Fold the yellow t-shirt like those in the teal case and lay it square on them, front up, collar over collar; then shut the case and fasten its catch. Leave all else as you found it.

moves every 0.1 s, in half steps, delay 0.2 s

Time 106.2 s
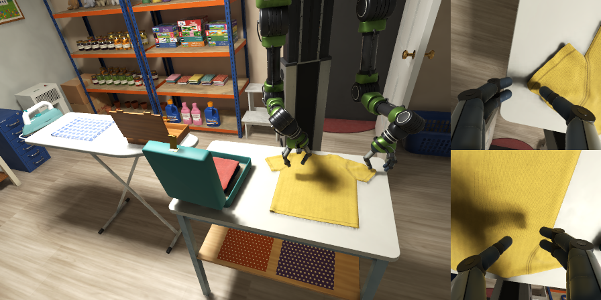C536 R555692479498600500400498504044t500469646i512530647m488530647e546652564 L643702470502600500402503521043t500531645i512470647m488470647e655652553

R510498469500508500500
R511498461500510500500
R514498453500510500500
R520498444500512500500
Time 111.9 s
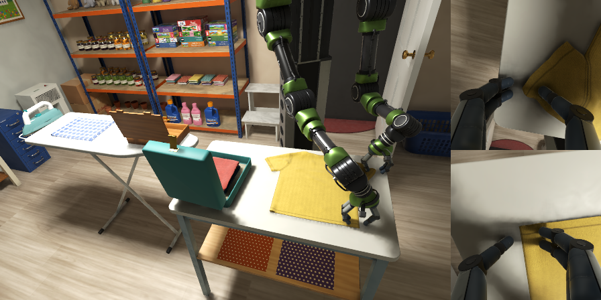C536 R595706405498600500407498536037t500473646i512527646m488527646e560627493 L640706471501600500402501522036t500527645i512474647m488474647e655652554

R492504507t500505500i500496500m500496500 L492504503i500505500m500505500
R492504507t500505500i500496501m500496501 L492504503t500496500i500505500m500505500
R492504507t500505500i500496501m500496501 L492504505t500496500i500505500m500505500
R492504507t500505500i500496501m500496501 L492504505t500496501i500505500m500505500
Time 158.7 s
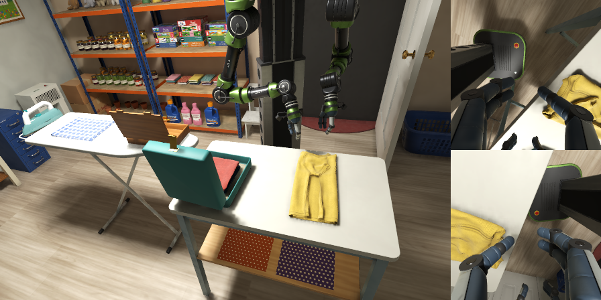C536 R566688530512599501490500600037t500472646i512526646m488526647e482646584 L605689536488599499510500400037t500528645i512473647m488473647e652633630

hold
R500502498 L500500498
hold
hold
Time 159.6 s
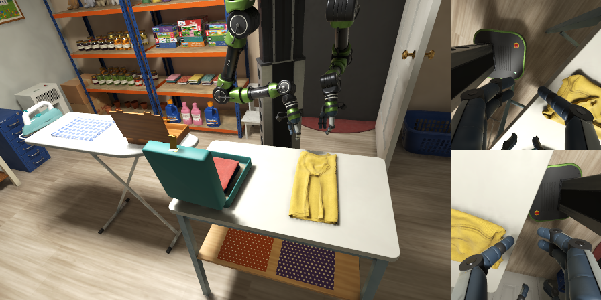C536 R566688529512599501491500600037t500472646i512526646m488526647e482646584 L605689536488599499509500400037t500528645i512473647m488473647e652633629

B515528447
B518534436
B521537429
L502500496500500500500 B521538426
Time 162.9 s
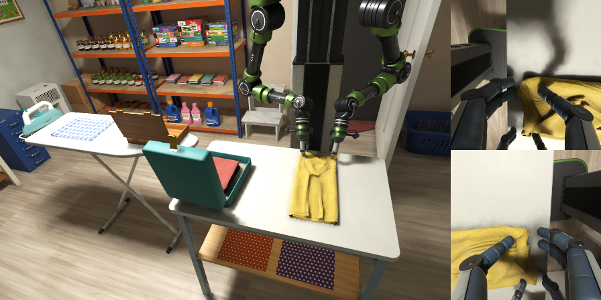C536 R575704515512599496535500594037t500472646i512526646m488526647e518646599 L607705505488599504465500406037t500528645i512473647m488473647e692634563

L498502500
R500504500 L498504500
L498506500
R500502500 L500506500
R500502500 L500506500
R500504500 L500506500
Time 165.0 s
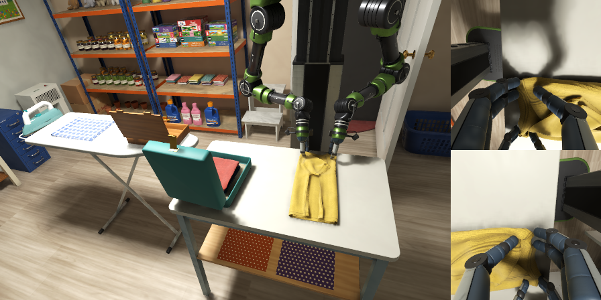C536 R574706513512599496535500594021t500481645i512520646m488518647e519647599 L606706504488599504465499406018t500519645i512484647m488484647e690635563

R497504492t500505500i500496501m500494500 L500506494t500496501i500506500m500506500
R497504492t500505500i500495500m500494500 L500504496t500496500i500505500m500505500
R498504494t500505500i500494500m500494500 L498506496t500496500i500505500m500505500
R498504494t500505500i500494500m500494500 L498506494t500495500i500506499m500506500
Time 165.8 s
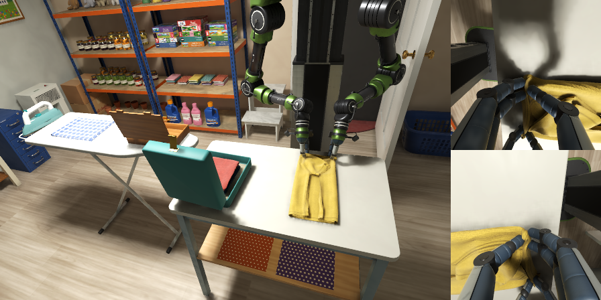C536 R574706511512599496535500594002t500490646i512511647m488508648e521647598 L605705502488599504465500406000t500510645i512491648m488495647e687636564

Rt500500499i500492499m500497498 Lt500492496i500509496m500508496
Ri500491498m500497498 Lt500487494i500512494m500512494
Ri500492498 Lt500487494i500512495m500513494
Rt500505498i500495498m500494498
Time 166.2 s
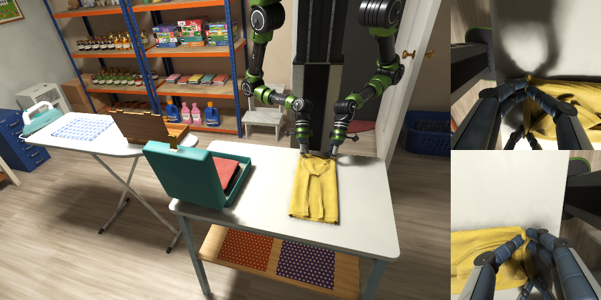C536 R573706511512599496535500594002t500489646i512508648m488507648e522647598 L605706501488599504465499406000t500509645i512494646m488496647e686637564

Rt500510496i500492496m500490496
Rt500515493i500489494m500487494
Ri500488494m500487494
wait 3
R498496498 L500498500502500498500
R496488496502500500500 L500490498504500498500
R494480494 L498482494
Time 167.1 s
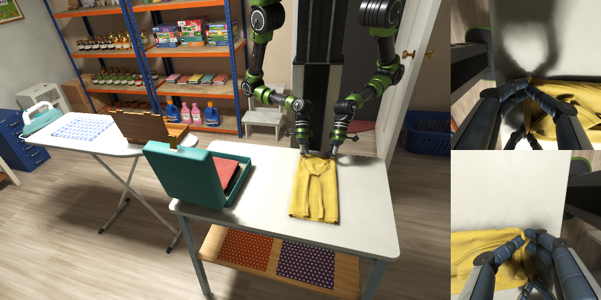C536 R573706510512599496535500594000t500490645i512506647m488505647e522647598 L605706501488599504465500406000t500508645i512495646m488496647e686637564

R493472492504500500500t500512495i500491496m500490496 L497474490506500498500
R491468491506500500500t500508497i500494497m500493497 L495468488506500498500
R491462487508500497500t500507498i500495498m500494498 L495462484508500497500
R491460483508500497500 L492462481508500497500
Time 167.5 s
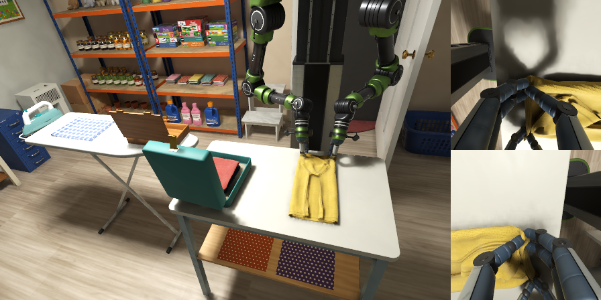C536 R572703509512599497535498594000t500490645i512506647m488505647e523648598 L604703500489599507465502406000t500508645i512496646m488496647e683638565

R490458479510500497500 L492460477510500495500
R490462477510500497500t500507497 L490464473510500495500
R492466475510500497500 L490466471510500495500
R492472477508500497500 L492472473508500497500
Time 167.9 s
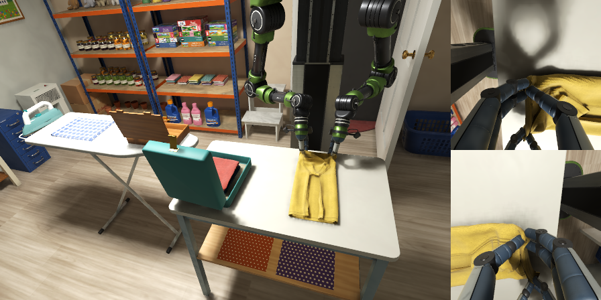C536 R571696507513599502535493593000t500490646i512507647m488505648e528649596 L603696497491599511465507407000t500508645i512497646m488496647e677641565

R492476479508500497500 L492476477508500497500
R495482482 L494482480506500498500
R497486484504500498500 L495486482
R497492490 L497492488502500498500
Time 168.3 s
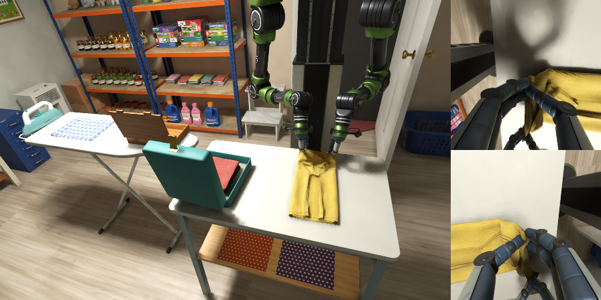C536 R570691503515599507535488593000t500490646i512507647m488505648e532651591 L602692492493598516465513407000t500508645i512497646m488496647e670645562

L498496496502500500500
R500498500
L500498502
hold
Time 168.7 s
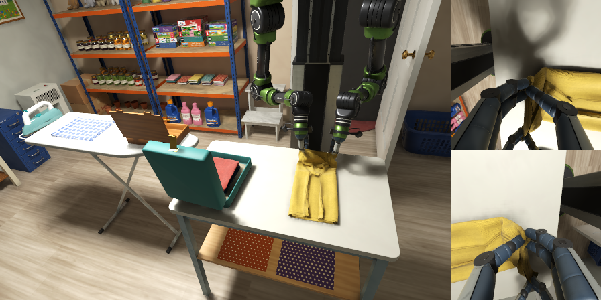C536 R569690501516598508535486593000t500490646i512507647m488505648e533651590 L601690490494598518465514407000t500508645i512497646m488496647e667646560

hold
L500500500
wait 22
R498498494502500500500t500509496i500492497m500492496 L498498494t500483492i500512494m500516493
R495498486m500491496 L495498484502498498500t500482491i500513493m500516492
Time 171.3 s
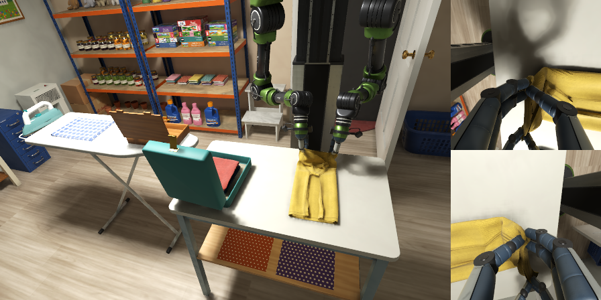C536 R569690501516598508535486593000t500490646i512507647m488505648e533651590 L601690490494598518465515407000t500508645i512497646m488496647e667646560

R492498479504500500500t500510496 L492498477
R490498475i500492496 L490498471504498498500m500516491
R490498469504500498500 L487496467504498498500
R487496465504500498500 L485496463504498498500
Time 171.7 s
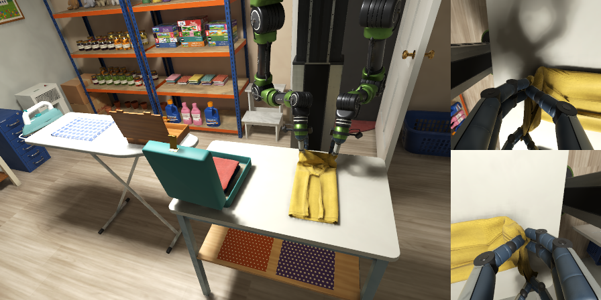C536 R568690498516598510535485593000t500490646i512506647m488505647e535652587 L600690487494598519466516407000t500508645i512497646m488496647e664647558

R485498461506500498500 L485496457506498498500
R484496455506500498500 L484496451506496498500
R482498447506500498500 L482496443506496498500
R479498441506500498500 L479496437506496498500
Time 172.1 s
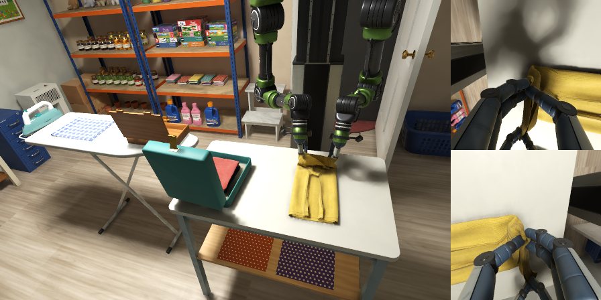C536 R566689492518598513534481592000t500490645i512506647m488505647e538652581 L597689480495597522468519407000t500508645i512497646m488496647e657650551

R477498438508500497500 L477498434508496495500
R477496436508500497500 L475498432508496495500
R477498434506500498500 L475498430506496496500
R477498432506500498500 L475498430506496496500
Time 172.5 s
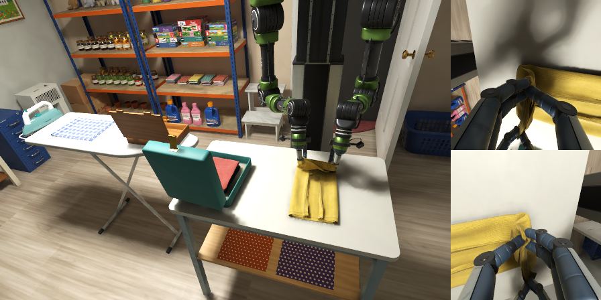C536 R563689481519596518534477591000t500490645i512506647m488505647e541653570 L594689469497596526471524407000t500508645i512497646m488496647e648652540

R477498434 L476498430504496498500
R479498435504500500500 L477498432504496498500m500516492
R479500439504500500500 L479498435504496498500
R480500443504500500500 L479498439504496498500
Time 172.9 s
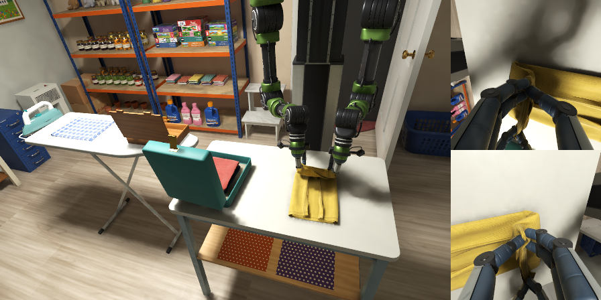C536 R559689470521596521534473590000t500490645i512506647m488505647e542651558 L589689457498596529473528408000t500508645i512497646m488496647e640653528

R482500447 L482498447
R484498453502500498500 L482500453502498498500
R487498461502500498500 L485500459502498498500
R487498467 L487500463502498498500
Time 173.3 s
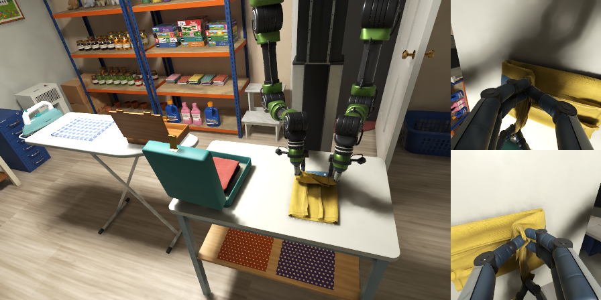C536 R556689461521595523533471590000t500490645i512506647m488505647e543649548 L586689448499595531475530408000t500508645i512497646m488496647e634651519

R488500471502500500500 L490498469502498498500
R490500473 L492500475
R493500483 L495498482
hold
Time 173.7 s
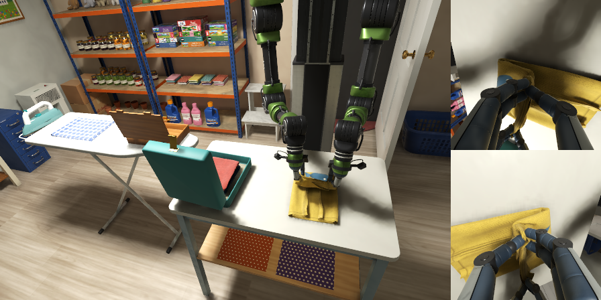C536 R553690455522594525533469589000t500490645i512506647m488505647e542647542 L584689442500594533476532408000t500508645i512497646m488496647e631649513

hold
hold
hold
hold
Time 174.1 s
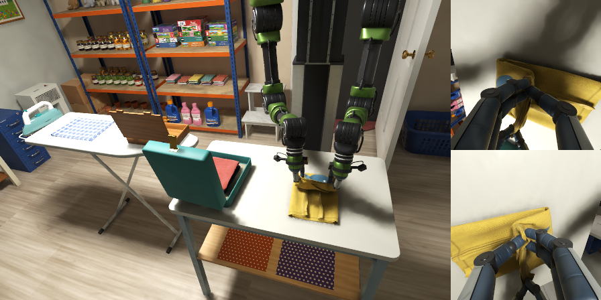C536 R553690454522594525533469589000t500490645i512506647m488505647e542647541 L583689441500594533477532408000t500508645i512497646m488496647e631649512

hold
R500498504 L498498504
hold
L500498504
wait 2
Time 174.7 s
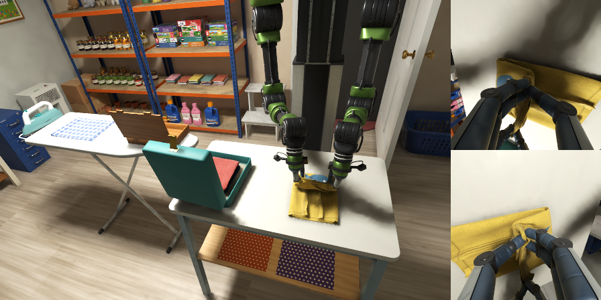C536 R553690454522594525533469589000t500490645i512506647m488505647e542647541 L583689441500594533477532408000t500508645i512497646m488496647e631649512

hold
R498500496 L498500496
R495498490 L495500490
R493500485502500500500 L493500485502500500500
R492500481 L492498481
R492500477 L492500477
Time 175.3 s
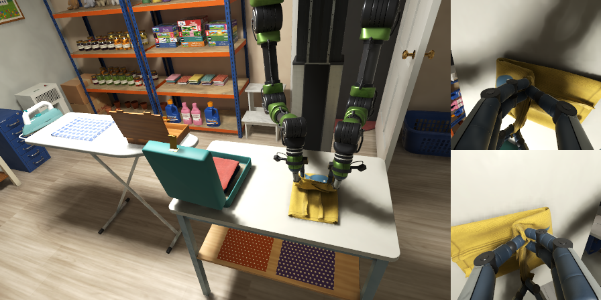C536 R553690453522594525533469589000t500490645i512506647m488505647e542647540 L583690440500594533477532408000t500508645i512497646m488496647e630649510

R492500475 L492500475
R490502473500500498500 L490502473500498500500
R488502469502500498500 L490502469502498500500
R485504465 L487504465
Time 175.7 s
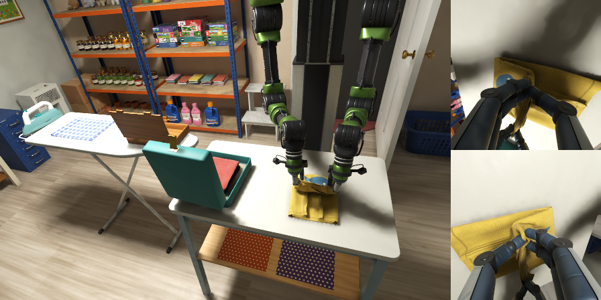C536 R551690449522594526533468589000t500490645i512506647m488505647e542645535 L582690436500594534477533409000t500508645i512497646m488496647e628647506

R485504461 L487506463502500500500
R485508461502500500500 L485508461502500500500
R485508459 L485508459502500500500
R485510459502500498500 L487510459502500498500
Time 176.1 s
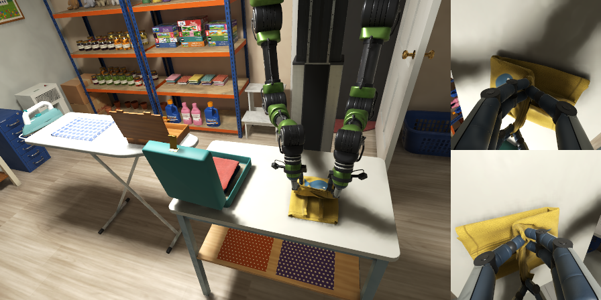C536 R549691443523594527533467588000t500490645i512506647m488505647e541642529 L579691430500594535477534409000t500508645i512497646m488497647e625644500

R485510461502500498500 L487510459502500498500
R487512461502502498500 L487512461502500498500
R487514465502502500500 L487514465504500500500
R487516467502500500500 L490518469
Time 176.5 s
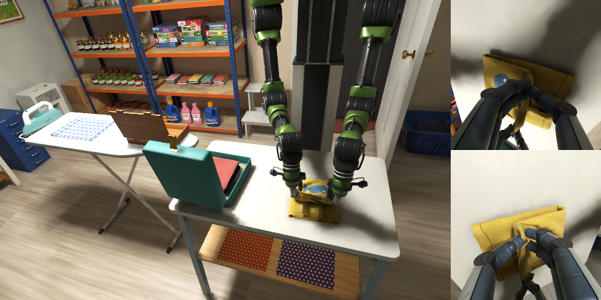C536 R546693436524593529532465588000t500490645i512506647m488505647e540637521 L577693423501593537478536409000t500508645i512497646m488497647e621640493

R490518471502500500500 L492518471502500500500
R490518475502500500500 L492518475
R492518481 L492516481
R493516485 L493516485500500500500
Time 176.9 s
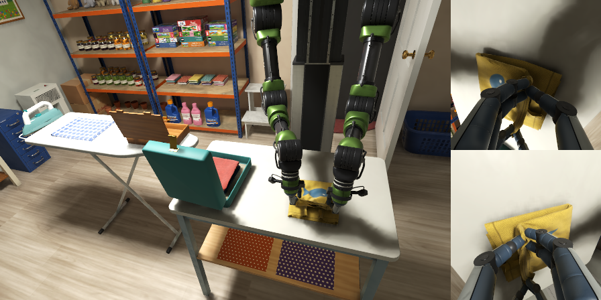C536 R544696430524592530532463587000t500490645i512506647m488505647e539632514 L575696417501592539478538410000t500508645i512497646m488497647e619636487

R495516486 L495518488
R495516490 L495518488
R495516490 L497516490
L498510494
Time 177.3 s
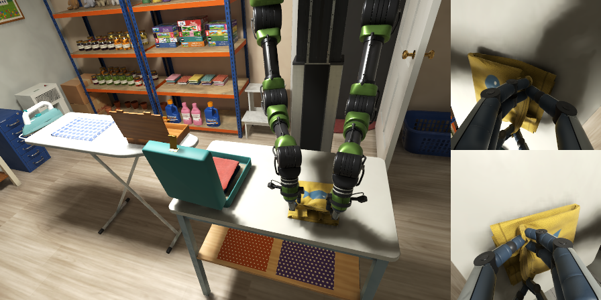C536 R543699427524592531533462587000t500490645i512506647m488505647e538629511 L574699414501592539478539411000t500508645i512497646m488497647e617634484

hold
hold
hold
R500490502 L500490502
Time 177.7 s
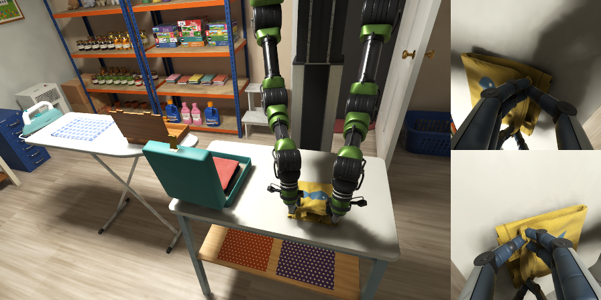C536 R543701425524592531533463587000t500490645i512507647m488505647e538628509 L573701413501592539478539410000t500508645i512497646m488497647e617633483

R500482502498500500500 L500482502498500500500
R500474502 L500472500
R500470502 L500470502498500500500
R500470502496500500500 L500468500496500500500
R498472500 L500470500496500500500
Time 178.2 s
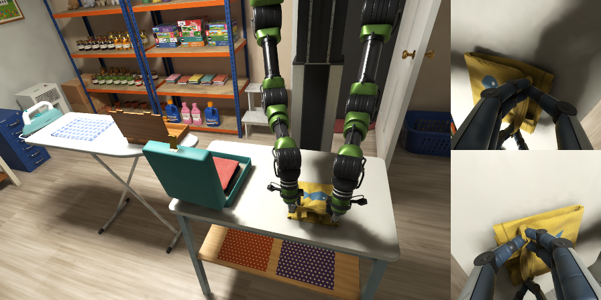C536 R543698425524592530533463587000t500490645i512507647m488505647e538629510 L573698412501592539478538410000t500508645i512497646m488497647e617634483

R498480498494500502500 L498478496494500500500
R496488494494500502500 L497488492494500502500
R497502492492500503500 L497502490492500503500
R497514490492500503500 L497512486492500503500
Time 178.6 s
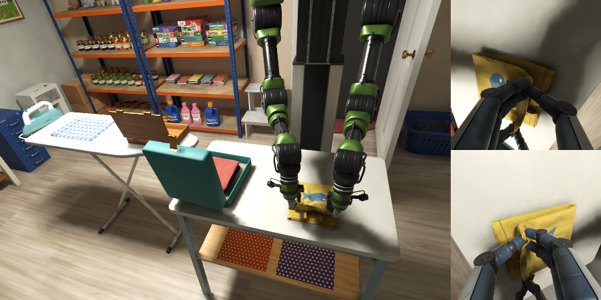C536 R543694425524593528533466588000t500490645i512506647m488505647e538630512 L573694412501593536478535409000t500508645i512497646m488497647e617634484

R497522492494500502500 L497522490492500503500
R498524496494500502500 L497524492
R498522498 L500524496496500502500
R498520500496500502500 L500522498496500502500
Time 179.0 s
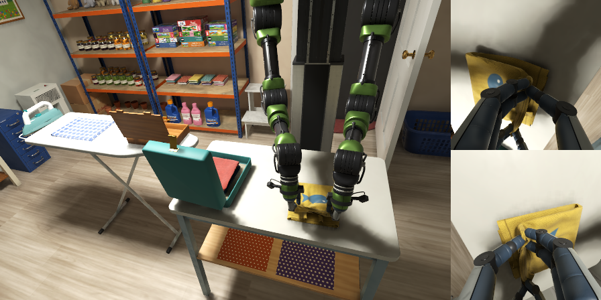C536 R542697423522594524533469589000t500490645i512506647m488505647e538630512 L572696409499595532477531408000t500508645i512497646m488497647e617634484

R500520502496500502500 L500520500
R500516502 L500516502496500500500
R500510502 L500510502
R500504502498500500500
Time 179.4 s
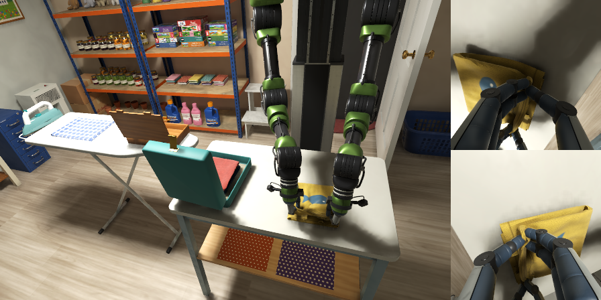C536 R542700423521595522534472590000t500490645i512506647m488505647e539630512 L572700409498595531477529407000t500508645i512497646m488497647e618634484

hold
hold
R500500504
hold
